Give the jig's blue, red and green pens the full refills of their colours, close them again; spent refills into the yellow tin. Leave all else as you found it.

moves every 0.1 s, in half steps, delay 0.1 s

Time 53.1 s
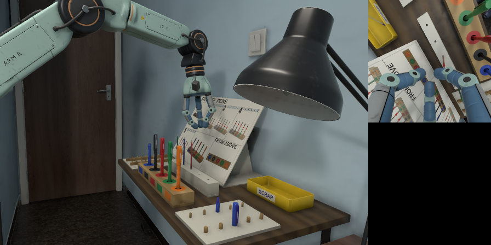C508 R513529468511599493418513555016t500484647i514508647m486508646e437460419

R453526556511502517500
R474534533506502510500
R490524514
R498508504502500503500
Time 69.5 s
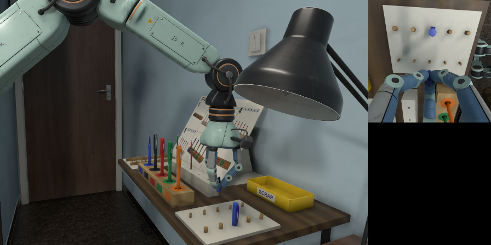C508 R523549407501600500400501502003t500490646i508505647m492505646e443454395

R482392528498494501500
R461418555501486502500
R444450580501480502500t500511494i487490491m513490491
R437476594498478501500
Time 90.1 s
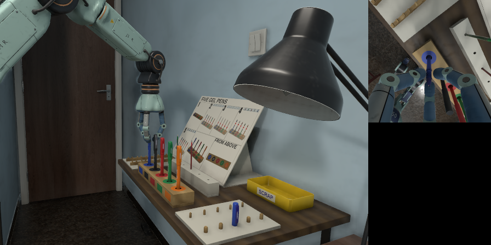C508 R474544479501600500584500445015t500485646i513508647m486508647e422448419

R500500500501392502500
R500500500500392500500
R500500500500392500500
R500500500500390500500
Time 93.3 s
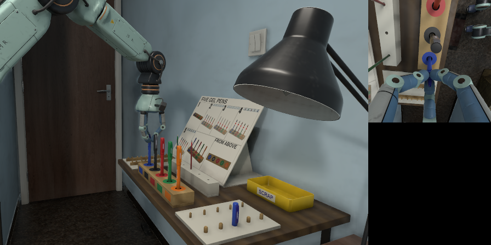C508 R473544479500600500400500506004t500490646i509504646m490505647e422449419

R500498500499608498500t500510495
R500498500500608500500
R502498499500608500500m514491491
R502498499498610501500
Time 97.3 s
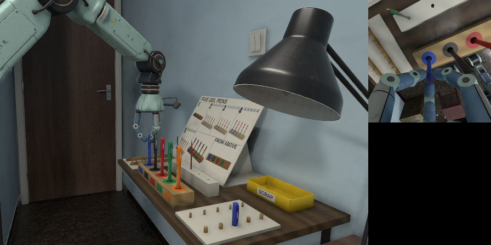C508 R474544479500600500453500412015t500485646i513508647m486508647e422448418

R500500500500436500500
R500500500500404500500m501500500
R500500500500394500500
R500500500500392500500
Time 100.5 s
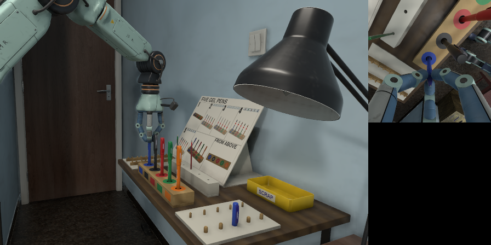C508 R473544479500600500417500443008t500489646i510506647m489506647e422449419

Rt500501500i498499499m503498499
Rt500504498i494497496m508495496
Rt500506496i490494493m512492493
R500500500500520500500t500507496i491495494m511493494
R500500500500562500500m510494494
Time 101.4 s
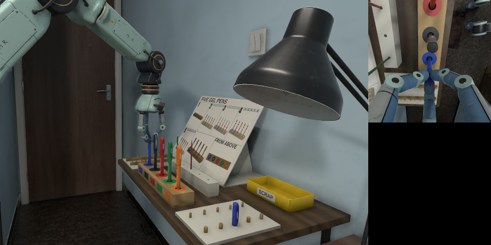C508 R473544479500600500401500512004t500490646i509505646m491505646e422449419

R500500500500606500500t500509495
R500500500499604498500
R500500500498604501500
R500500500498604501500
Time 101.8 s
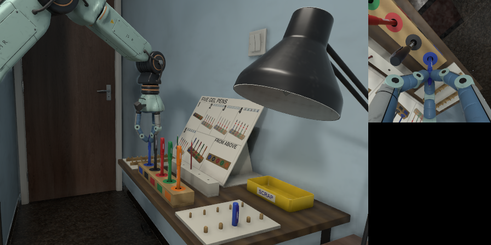C508 R473544479500600500440500580004t500490646i509505646m491505646e422449419

R500498500500604500500
R500498500500604500500
R500500500500606500500
R500500500498604501500
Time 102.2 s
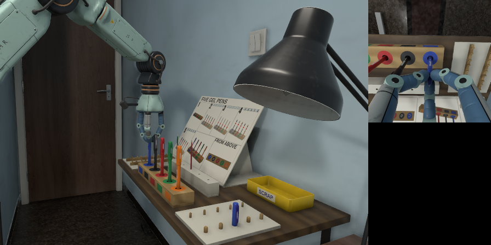C508 R473544479500600500516500599004t500490646i509505646m491505646e422449419

R500498500498604501500
R500500500500604500500
R500500500499606498500
R500498500500604500500
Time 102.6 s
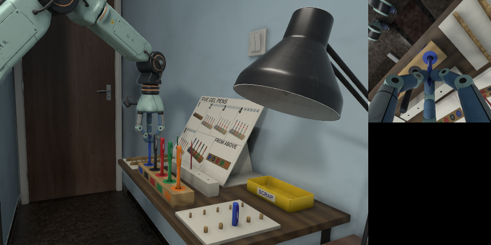C508 R473544479500600500582500557004t500490646i509505646m491505646e422449419

R500500500500604500500
R500500500500604500500
R500498500500582500500
R500498500500544500500
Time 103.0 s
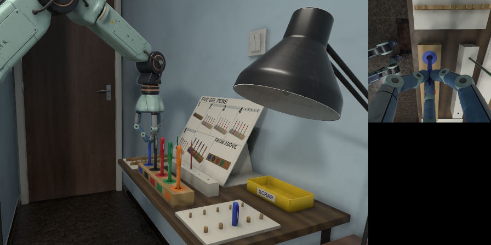C508 R473544479500600500599500484004t500490646i509505646m491505646e422449419

hold
hold
R502500499500514500500
R502500499500530500500
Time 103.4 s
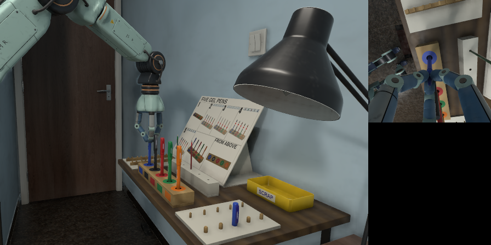C508 R473544479500600500596500471004t500490646i509505646m491505646e422449419

R500498500500536500500
R499498498500536500500
R500500500498536501500
R500500500498536501500t500510494i488493493m512493493
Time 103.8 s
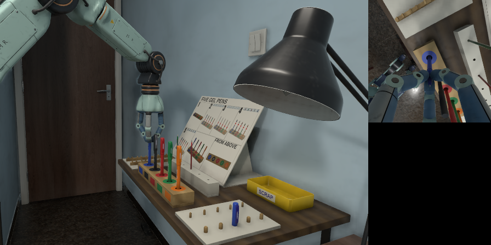C508 R473544479500600500584500446004t500490646i509505646m491505646e422448418

R500498500500534500500
R500498500499534498500
R500500500499536498500
R500500500500536500500
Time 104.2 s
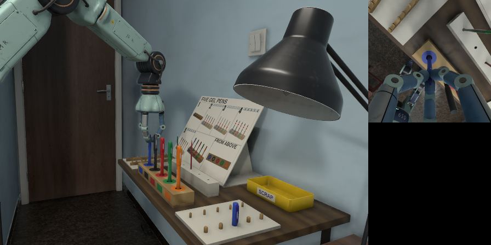C508 R473544479500600500564500423004t500490645i510504646m492506646e422449419

R500498500500534500500
R500498500500534500500i486495492m510491493
R500498500500536500500
R501500497500536500500
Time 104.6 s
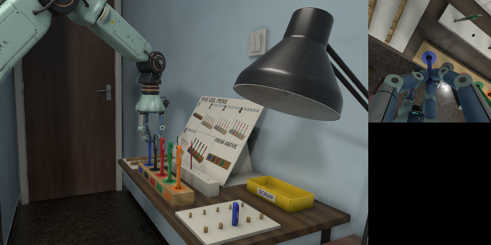C508 R473544479500600500544500410004t500491645i510503646m492506646e422449419

R499500498500534500500t500508496i487498494m508491494
R500498500500534500500t500506497i489500496m505492496
R500498500500536500500m505491496
R500500500500536500500
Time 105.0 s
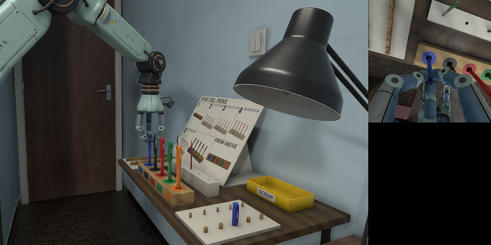C508 R474544479500600500519500402004t500490645i510504646m491506646e422449419

R500500500500536500500
R500500500500534500500
R500500500500500500500
hold
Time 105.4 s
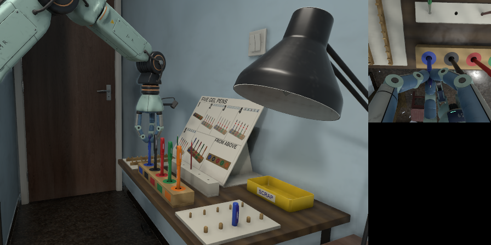C508 R474544479500600500499500400004t500490645i510503646m491507647e422449419

Ri489501495m506490495
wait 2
Rt501506497i491499496m507492495
Rt500503499i495500498m503495498
Rt500499500i501500500m499500500
Rt500498500i502502500m498501500
Rt500496500i503502500m497501500
Ri502502500m497501500
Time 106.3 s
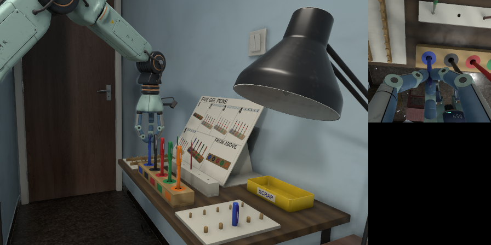C508 R474544479500600500501500400008t500489646i511504646m490508647e422449419

Rt500499500
Rt500499500i501502500
Rm499500500
Rt500498501
Ri501501501
hold
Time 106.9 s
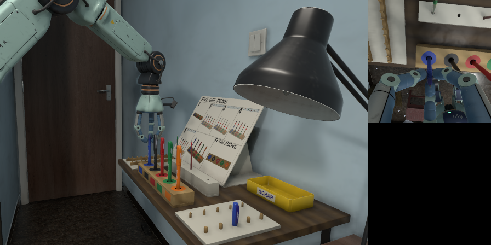C508 R474544479500600500501500400015t500484647i514507647m487508647e422449419

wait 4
R500502500
hold
hold
R500494500t500499500i500501500m499500500
R500468500t500495500i504503500m495502500
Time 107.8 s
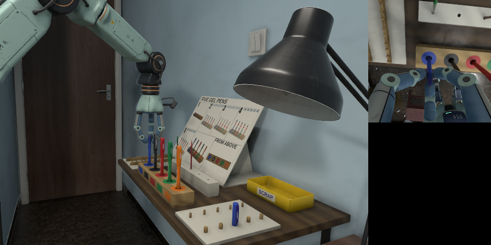C508 R474544479500600500501500400016t500484647i514508647m487508647e422449419

R504442495500498500500t500495500
R519440474500494500500
R537454446500490500500
R554476421500490500500
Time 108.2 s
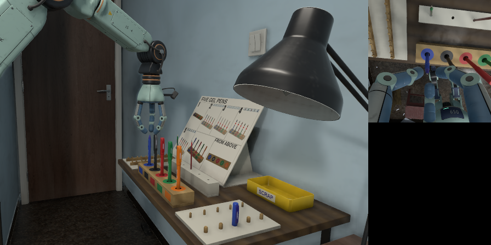C508 R475534477500600500503500400024t500480647i518510647m482510647e420446415

R563492406500490500500
R568500398500488500500
R568500398500488500500
R566500399497488499500
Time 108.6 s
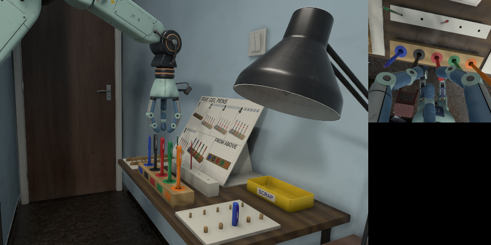C508 R488531457500600501512501401026t500479647i518510647m482510647e422443407

R566500399497490499500
R568500398500490500500
R568500398500488500500
R568500398499488498500
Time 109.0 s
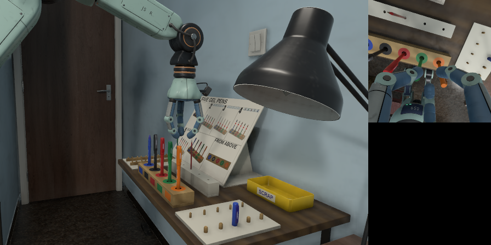C508 R504531431499600501521501402026t500479647i518510647m482510647e429445400

R568502398499490498500
R568502398499490498500
R567506401499488498500
R564522403499486498500
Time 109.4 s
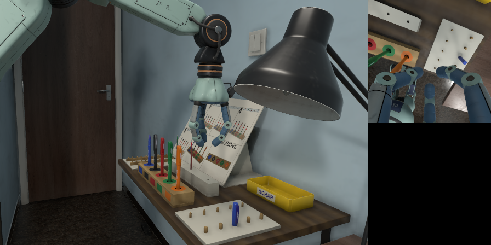C508 R517531412500600501529501404026t500479647i518510647m482510647e436448395

R557544414497486499500
R541574438497488499500
R523596464499488498500
R508584486499490498500
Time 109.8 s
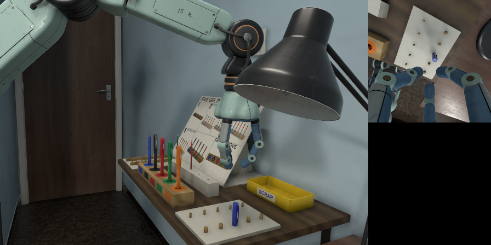C508 R530544392499600500539501408026t500479647i518510647m482510647e449458389

R501562497499494498500
R498532501
hold
R500500500
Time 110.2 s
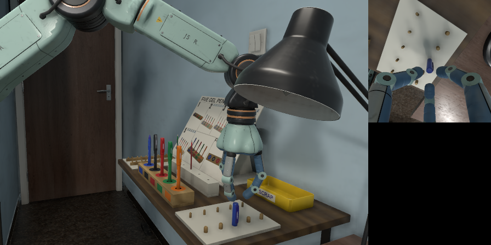C508 R531555391500600500543500410026t500479647i518510647m482510647e451460389

hold
R501504502
R500520500
R500536500
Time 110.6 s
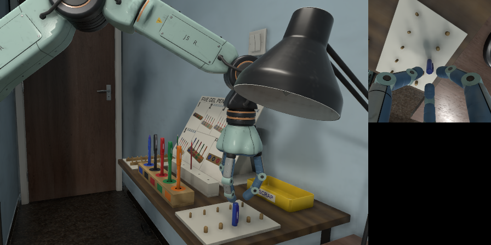C508 R531556391500600500543500410026t500479647i518510647m482510647e451460389

R500540500
R500534500
R498520501
hold
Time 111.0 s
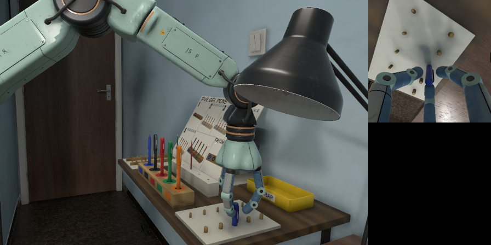C508 R531564391500600500543500410026t500479647i518510647m482510647e453463389

hold
Rt500505500i495497500m505497500
hold
Rt500505500i495497500m505497500
Rt500505500i494497500m505497500
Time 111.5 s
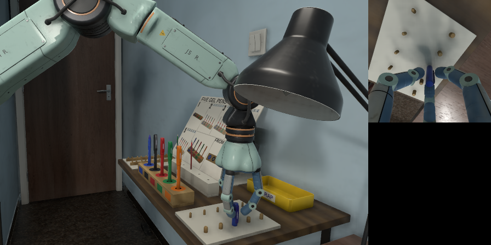C508 R531564391500600500543500410019t500483647i515509647m485509647e453463389

Rt500505500i495497500m505497500
Rt500505500i494497500m506497500
Rt500501499i497498498m503499498
Rt500505497i492495495m508496495
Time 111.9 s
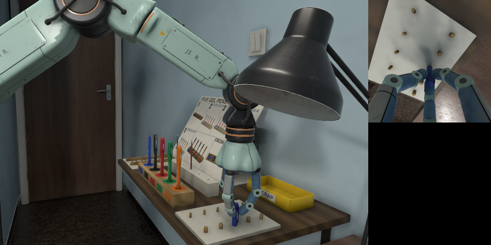C508 R531564391500600500543500410009t500487647i511506648m489506648e453463389

Rt500509495i487493492m512493492
Rt500511494i485492491m514492491
hold
hold
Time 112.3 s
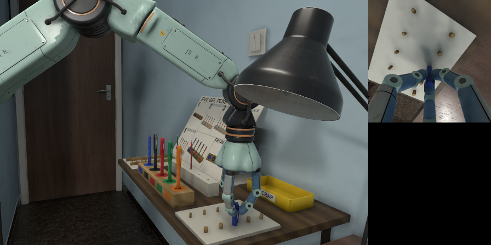C508 R531564391500600500543500410007t500488646i510505647m490505646e453463389

R500466500
R500430500
R500400500
R499386503
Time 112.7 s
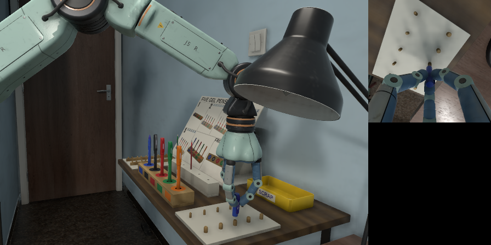C508 R531556391500600500543500410007t500488646i510505647m490506646e451460389

R492382514
R481392533
R461420562
R443452586501498502500
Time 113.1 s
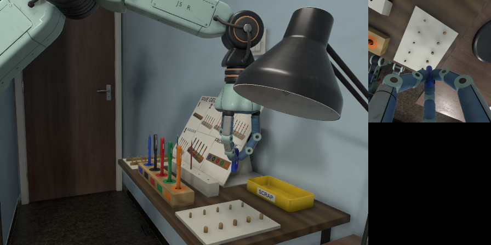C508 R527529397501600500543500410007t500488646i510505647m490506646e441451391

R434480598
R432494602
R431498605
R431500605
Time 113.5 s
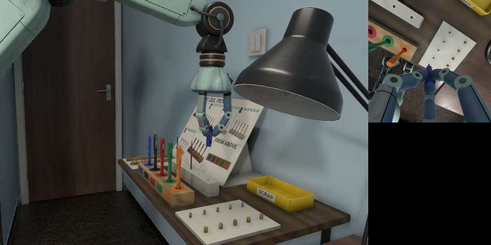C508 R515525415500600500544500410007t500488646i510505647m490506646e432446396

R432500602
R434500601
R432500602
R432500602
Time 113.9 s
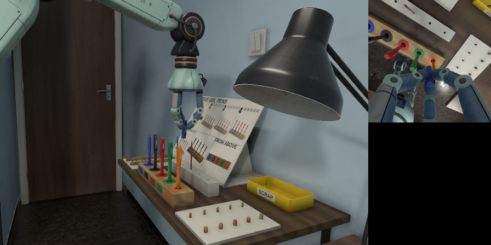C508 R500525439500600500544500410007t500489646i510505647m490506646e424443402

R432500602
R432500602
R434500601
R438500596
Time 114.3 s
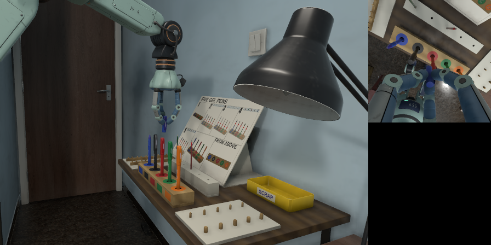C508 R485525461500600500544500410007t500489646i510505647m490505646e420443408

R450502574500498500500
R467500552
R483500525501500502500
R495500508
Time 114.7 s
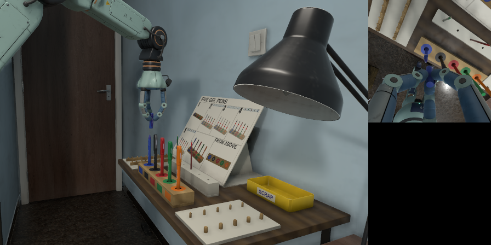C508 R474525479501600500544500410007t500489646i510505647m490505646e419445415

hold
hold
R500524496t500511494i484491489m514492491
R498550494i483491488m515491490
